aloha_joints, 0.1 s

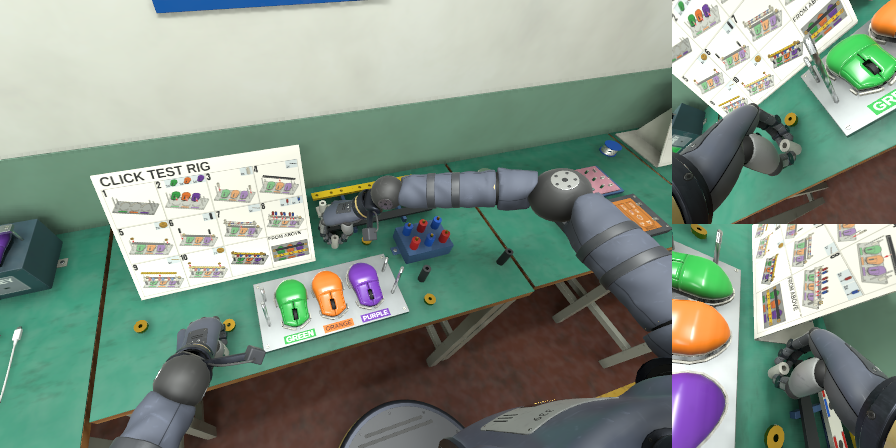R joints 90 4 -112 65 99 -33 0, 606 110 34, 0 0 -100, 50 87 0, 12, tips 15 33 124, 24 60 126, 6 59 125, -10 40 60, -21 40 54. L joints 102 102 -123 126 52 -43 39, 401 421 35, 0 0 -100, -100 1 0, 13, tips 15 -31 124, 24 -60 125, 6 -57 125, -10 -40 62, -21 -39 56. Torso joints 641. Base. Camera 144 279 742, 57 -21 -79, -29 -96 5
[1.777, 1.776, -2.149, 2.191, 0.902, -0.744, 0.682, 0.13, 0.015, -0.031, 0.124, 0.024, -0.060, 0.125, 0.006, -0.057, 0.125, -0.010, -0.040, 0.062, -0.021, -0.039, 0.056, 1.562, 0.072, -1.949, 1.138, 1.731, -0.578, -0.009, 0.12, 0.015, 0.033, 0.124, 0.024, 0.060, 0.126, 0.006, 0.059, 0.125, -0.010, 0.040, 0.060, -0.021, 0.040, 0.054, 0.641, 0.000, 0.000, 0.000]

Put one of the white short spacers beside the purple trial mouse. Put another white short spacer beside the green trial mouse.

[1.786, 1.793, -2.071, 2.208, 1.017, -0.792, 0.567, 0.00, 0.015, -0.040, 0.122, 0.023, -0.055, 0.124, 0.006, -0.052, 0.123, -0.010, -0.040, 0.059, -0.020, -0.039, 0.055, 1.652, 0.086, -2.002, 1.222, 1.699, -0.563, 0.158, 0.00, 0.016, 0.044, 0.121, 0.023, 0.054, 0.124, 0.006, 0.054, 0.123, -0.010, 0.040, 0.058, -0.021, 0.040, 0.053, 0.642, 0.000, 0.000, 0.000]
